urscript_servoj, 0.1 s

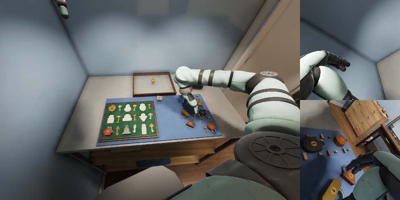R joints 58 74 -69 96 149 -134 -105, 361 -386 65, 0 0 -100, -98 -18 0, 65, tips 13 0 104, 20 78 105, 6 79 105. L joints 150 42 -102 83 132 -100 100, 479 27 515, 13 15 -98, -98 -10 -15, 81, tips 13 10 103, 18 -89 104, 3 -90 105. Torso joints 289. Base. Head -22 45. Camera 109 -33 564, 60 -27 -75, -38 -93 3
servoj([1.0119, 1.2863, -1.1957, 1.6840, 2.6037, -2.3472, -1.8282]) # right
rq_move(48) # right
set_thumb([0.013, 0.000, 0.104]) # right
set_index([0.020, 0.078, 0.105]) # right
set_middle([0.006, 0.079, 0.105]) # right
servoj([2.6146, 0.7320, -1.7816, 1.4523, 2.3104, -1.7472, 1.7527]) # left
rq_move(0) # left
set_thumb([0.013, 0.010, 0.103]) # left
set_index([0.018, -0.089, 0.104]) # left
set_middle([0.003, -0.090, 0.105]) # left
set_torso([0.289])
set_base([0.000, 0.000, 0.0000])
set_head([-0.3877, 0.7802])

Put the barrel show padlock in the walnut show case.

servoj([0.9691, 1.2399, -1.1799, 1.6404, 2.5404, -2.3288, -1.8658]) # right
rq_move(80) # right
set_thumb([0.013, 0.005, 0.104]) # right
set_index([0.020, 0.073, 0.105]) # right
set_middle([0.006, 0.074, 0.105]) # right
servoj([2.6138, 0.7311, -1.7816, 1.4510, 2.3101, -1.7471, 1.7520]) # left
set_base([0.000, 0.000, 0.0003])
